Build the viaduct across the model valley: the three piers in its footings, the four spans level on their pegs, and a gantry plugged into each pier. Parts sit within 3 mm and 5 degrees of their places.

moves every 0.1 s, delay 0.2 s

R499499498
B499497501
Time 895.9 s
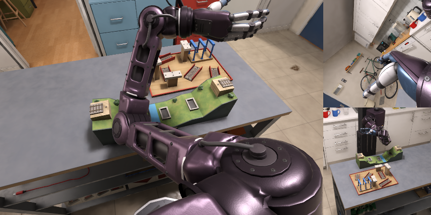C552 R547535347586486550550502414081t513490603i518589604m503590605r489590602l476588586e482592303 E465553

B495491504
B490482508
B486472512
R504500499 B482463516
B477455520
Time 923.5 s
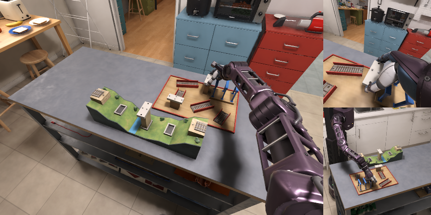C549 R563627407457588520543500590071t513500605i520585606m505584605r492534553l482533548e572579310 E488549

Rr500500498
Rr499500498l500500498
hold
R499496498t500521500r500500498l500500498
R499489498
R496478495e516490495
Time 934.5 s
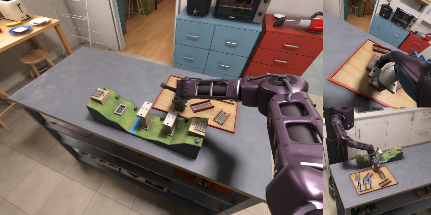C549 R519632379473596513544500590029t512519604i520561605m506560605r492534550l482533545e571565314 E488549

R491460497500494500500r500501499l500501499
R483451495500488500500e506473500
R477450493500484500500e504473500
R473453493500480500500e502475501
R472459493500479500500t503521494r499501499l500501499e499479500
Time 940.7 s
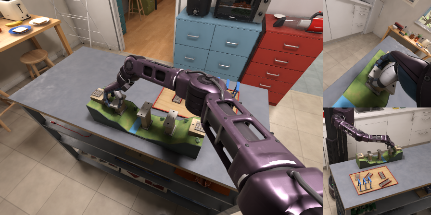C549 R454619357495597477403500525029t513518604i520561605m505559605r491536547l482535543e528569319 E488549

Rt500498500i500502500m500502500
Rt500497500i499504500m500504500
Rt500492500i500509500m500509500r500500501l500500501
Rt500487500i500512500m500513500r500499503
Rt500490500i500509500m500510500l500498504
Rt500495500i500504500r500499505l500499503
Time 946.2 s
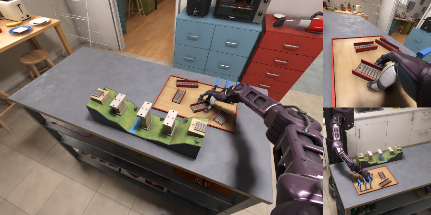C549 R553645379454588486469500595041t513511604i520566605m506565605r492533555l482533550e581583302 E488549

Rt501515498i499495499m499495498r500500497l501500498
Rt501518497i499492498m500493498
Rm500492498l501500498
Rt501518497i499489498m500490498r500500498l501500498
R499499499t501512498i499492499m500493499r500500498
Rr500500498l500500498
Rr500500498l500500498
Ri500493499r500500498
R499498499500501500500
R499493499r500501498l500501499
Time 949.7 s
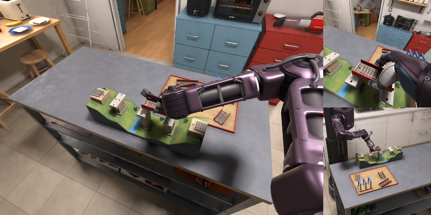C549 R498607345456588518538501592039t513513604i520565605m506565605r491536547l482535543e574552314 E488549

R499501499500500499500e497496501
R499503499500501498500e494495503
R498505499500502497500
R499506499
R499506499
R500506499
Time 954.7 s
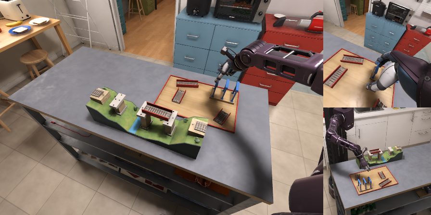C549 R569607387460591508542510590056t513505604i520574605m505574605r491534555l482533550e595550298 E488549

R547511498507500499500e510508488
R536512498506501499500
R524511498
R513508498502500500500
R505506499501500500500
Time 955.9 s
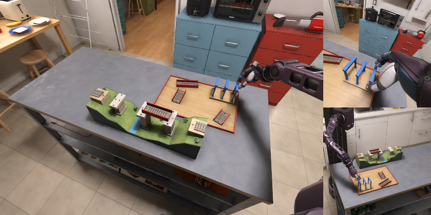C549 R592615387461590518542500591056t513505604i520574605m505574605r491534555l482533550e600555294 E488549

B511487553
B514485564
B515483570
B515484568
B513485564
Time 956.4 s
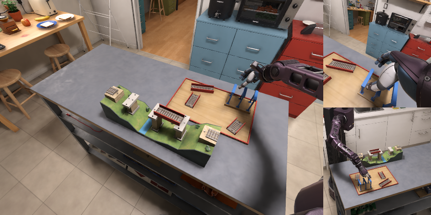C549 R592615387461590518542500591056t513505604i520574605m505574605r491534555l482533550e598555296 E488549

B511488553
B507492536
B504496518
hold
hold
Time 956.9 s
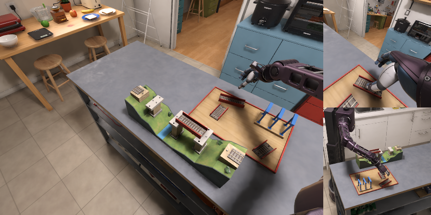C549 R591615387461591518542500591056t513505604i520574605m505574605r491534555l482533550e599555293 E488549

hold
hold
hold
hold
hold
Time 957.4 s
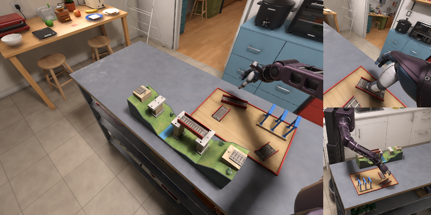C549 R592615387461590518542500591056t513505604i520574605m505574605r491534555l482533550e600555293 E488549

E495500
E474503
E444508
E418512
E411513
E426510
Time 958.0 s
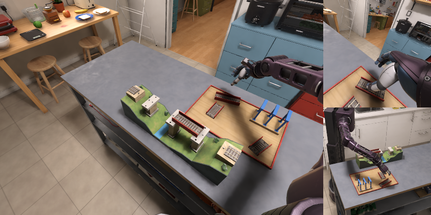C550 R572614397459590513530500595056t513505604i520574605m505574605r491534555l482533550e591555305 E481550

hold
hold
hold
hold
hold
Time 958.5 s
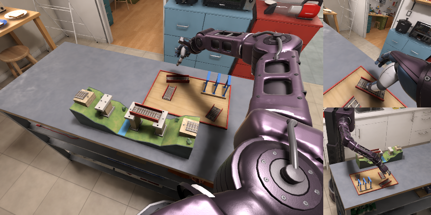C552 R520614411457590501501500600056t513505604i520574605m505574605r491534555l482533550e566554329 E463553

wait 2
R500503499
R500509499
R499520499
R499529499
R500534499
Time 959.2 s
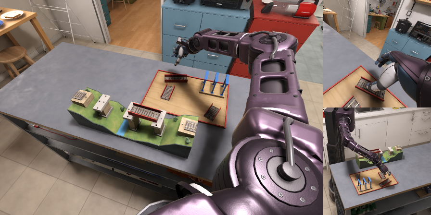C552 R519616411457590500500500600056t513505604i520574605m505574605r491534555l482533550e564556330 E463553

R500535499
R500529499
R500522498
R500513498
R500508498
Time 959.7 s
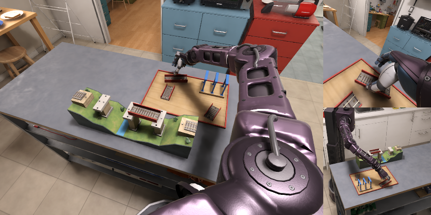C552 R519631411457590500500500600056t513505604i520574605m505574605r491534555l482533550e559565331 E463553

hold
R499500499
R499499499
hold
hold
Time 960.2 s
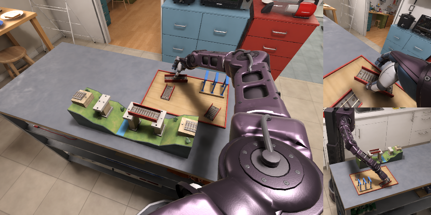C552 R519635411457590500500500600056t513505604i520574605m505574605r491534555l482533550e558567331 E463553

R499506499
R499514499
R498520499
R499519499
R499515498
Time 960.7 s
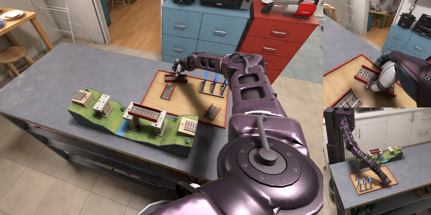C552 R519639412457590500500500600056t513505604i520574605m505574605r491534555l482533550e556571331 E463553

R500510498
hold
R500501499
hold
hold
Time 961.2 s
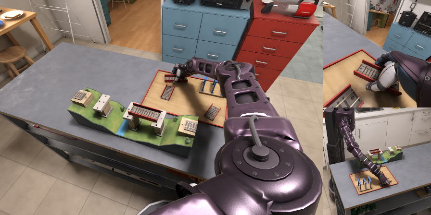C552 R519644412457590500500500600056t513505604i520574605m505574605r491534555l482533550e553575330 E463553

hold
hold
hold
R499498498
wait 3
Rt500506500i500494500m500494500
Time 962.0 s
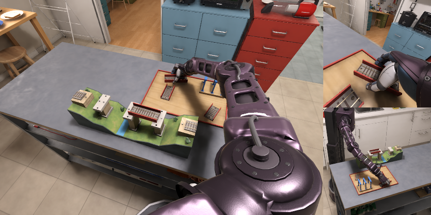C552 R519644412457590500501500600056t513505604i520574605m505574605r491534555l482533550e553575330 E463553

Rt500512500i500488500m500488500
Rt500512500i500488500m500488500
Rt500504500i500496500m500495500
Rt500505500i499499500m500499499r500500499l501500499
Rt501513498i499496499m500497498r500500497l501500498
Rt501519497i499493499m500493498
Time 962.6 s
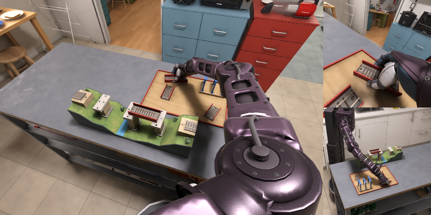C552 R519644412457590500501500600041t513511605i520565606m505565606r491534555l482533550e553575330 E463553

Rm500493498l500500498
Rt501519496i499489498m500489497r500500498l500500498
Rr500500498
Rr500500498l501500498
Rm499490498r500500498
R499495498
R499489498r500500498l500500498
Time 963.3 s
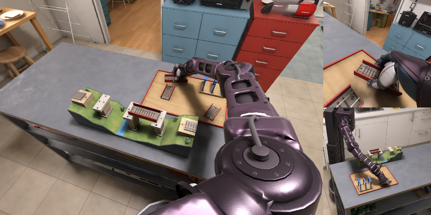C552 R519644412457590500501500600039t513513605i520565605m505565605r492534551l483533546e553575330 E463553

R496477498
R491463498499501500500e510468506
R481454496496502500500e506461507
R471451494494503500500r500501499l500501499e499460507
R461454492493503499500
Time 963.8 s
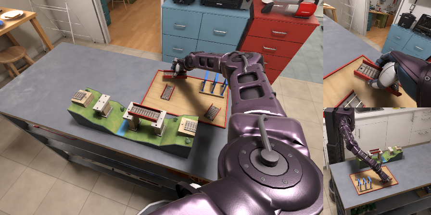C552 R515632412457590499502502600039t513513605i520565605m505565605r492534549l482533544e556564332 E463553

R454458491492504499500
R450464488492505499500
R448468486492505499500
R446471483493504499500r500501499l500501499
R445474481494504499500e468482505
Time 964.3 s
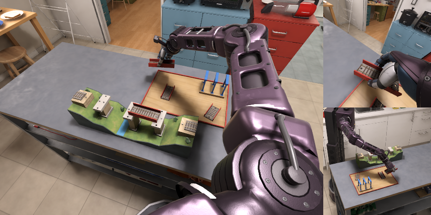C552 R494614407458590491509514599039t513513605i520565605m505565605r492534548l482534543e549550335 E463553

R445477477496505499500e469481503
R447480473498505499500e469480502
R448482469499504499500
R449484467500504499500
R449485464502504500500
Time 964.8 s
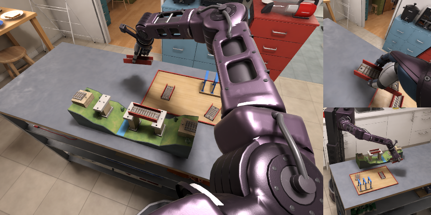C552 R469603397459590488517520597039t513513605i520565605m505565605r492535547l482535542e534541337 E463553

R450487461504504500500e469484496
R453490459505504500500e466485495
R453491457505504500500e465485492
R454493456506505500500
R455494455507504500500
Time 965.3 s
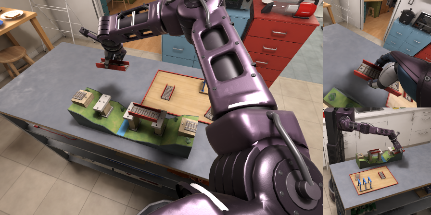C552 R446598379459591497523514596039t513513605i520565605m505565605r492535547l482535542e519534335 E463553

R457497456507504500500
R460500457507504500500e457497484
R465503462506503500500
R473504470505502500500
R483506480503502500500
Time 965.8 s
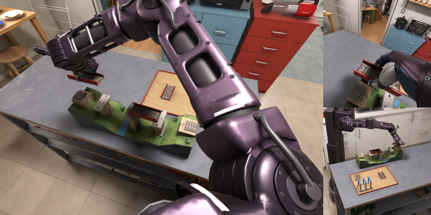C552 R426597360459591510530503595039t513513605i520565605m505565605r492535547l482535542e499532328 E463553

R491506489502501500500
R496506494
Rt500519496r499501500
hold
hold
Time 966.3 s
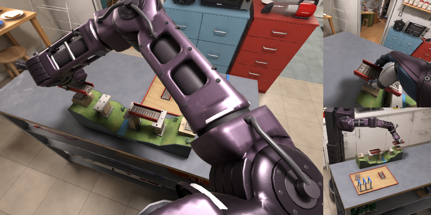C552 R421600354460591513531500595039t513513605i520565605m505565605r492535547l482535542e493534326 E463553

hold
hold
R500499499
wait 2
B497498500
B488491500
B475482500
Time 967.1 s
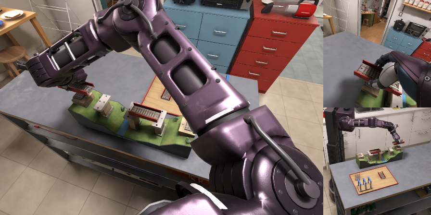C552 R421600355460591513531500595039t512513604i520565605m505565605r491536547l482535542e494534326 E463553

B463473500
R507497498 B456468500
B453465500
B455467501
B462472501
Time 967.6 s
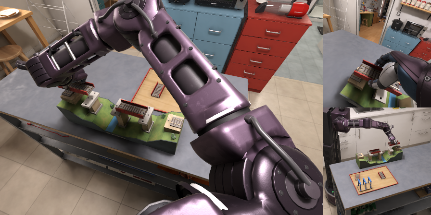C552 R421599354460590514531500595039t512513604i520565605m505565605r491536547l482535542e497534325 E463553

B472479500
B486489500
hold
hold
hold
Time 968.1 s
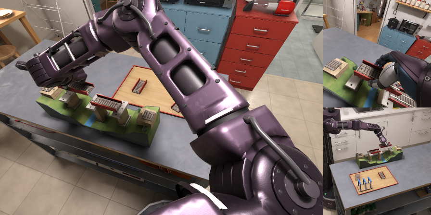C552 R420599355459590513531500595039t512513604i520565605m505565605r491536547l482535542e491534326 E463553

Rt502519496
hold
hold
hold
hold
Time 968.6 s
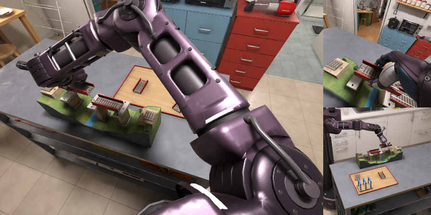C552 R421600355460591513531500595039t512513604i520565605m505565605r491536547l482535542e493534326 E463553

hold
hold
R500503498
R499507498500500499500
R499512498500500498500
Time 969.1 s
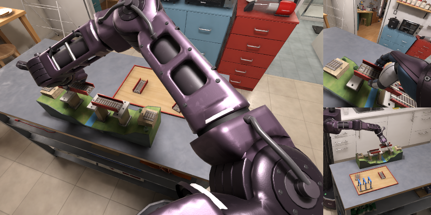C552 R421600355460591513531500595039t512513604i520565605m505565605r491536547l482535542e493534326 E463553

R499513497500500498500
R499511497
R500507498
R500504499
hold
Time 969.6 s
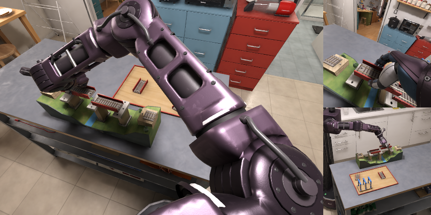C552 R421605354462591513531499595039t512513604i520565605m505565605r491536547l482535542e492538326 E463553

hold
R500499498
hold
R500500498
R499502499500501499500
R499505499
R499506499
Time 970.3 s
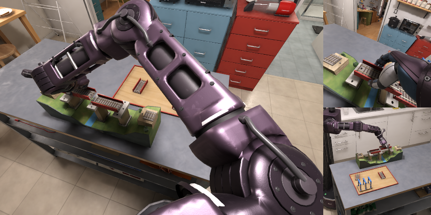C552 R421606354462591513531499595039t512513604i520565605m505565605r491536547l482535542e491539325 E463553

R499506499
R500505499
R500505498
R501506498
R501506498
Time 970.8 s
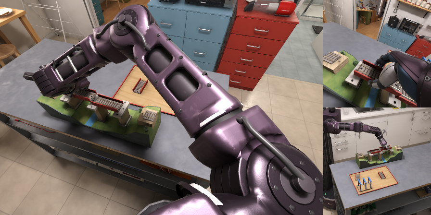C552 R420609355462592513532499595039t512513604i520565605m505565605r491536547l482535542e490541325 E463553

R500506499e501509502
R500505499e501509502
R500505499e502509502
R500503498
hold
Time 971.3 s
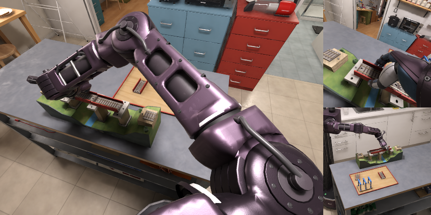C552 R421613354463592513532499595039t512513604i520565605m505565605r491536547l482535542e491544326 E463553

hold
R500500499
Rt502517497i499491499m500491498
Rt501508499i500496500m500496499
Rt500499500i500501500m500501500
Rt500497500i500503500m500503500
Rt500496500i500504500m500505500
Rt500492500i500508500m500508500r500500501l500499501
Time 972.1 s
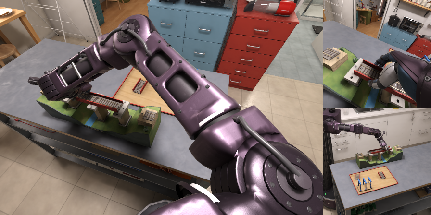C552 R421613355462592513532499595042t513512604i520566605m505566605r491536547l482535542e491545326 E463553

Rt500494500i500506500m500506500r500500503l500498504
Rr501497504l500499503
Rt500499500r500498505l501499505
R500498498r500500503
Rr500500503l501499503
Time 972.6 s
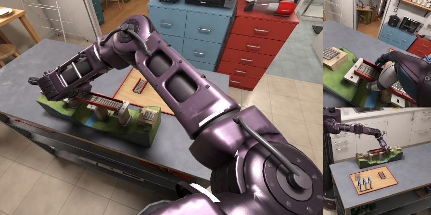C552 R421613354462592513532499595056t513505605i520573605m505574605r492534550l481534546e491545326 E463553

R500493499t500501500
R500488499r500499502l500500501
R503482502497498499500l500500501
R507480505494494497500r500500501
R511483510490490495500
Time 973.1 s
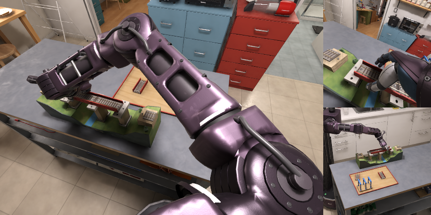C552 R421610354463592513532499595056t513505605i520573605m505574605r492534555l482533549e492543327 E463553

R515488513488487494500
R516493515487485494500
R517496516487484495500
R517499516488484495500
R518500516488483495500e515506507
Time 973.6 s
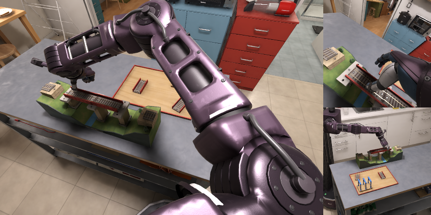C552 R427604360470595490514515598056t513505605i520573605m505574605r492534555l482533550e502540331 E463553

R519501515490482495500e513507506
R519502516491481496500e511509505
R520505516492481497500
R520505517494480497500
R521506517496480497500
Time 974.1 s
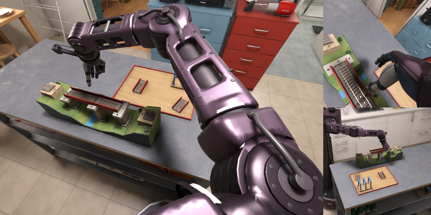C552 R436605367484593466488532594056t513505605i520573605m505574605r492534555l482533550e509544334 E463553

R521506517498479498500
R521507516501479499500
R522508516503479499500
R521509516506479499500
R521509515507480499500
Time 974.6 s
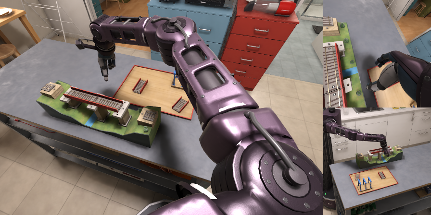C552 R447608375500591459459537583056t513505605i520573605m505574605r492534555l482533550e512550335 E463553

R519509514510481500500
R519509512511482500500
R519510511512483499500
R518510511513484499500e518501503
R517511511514485499500
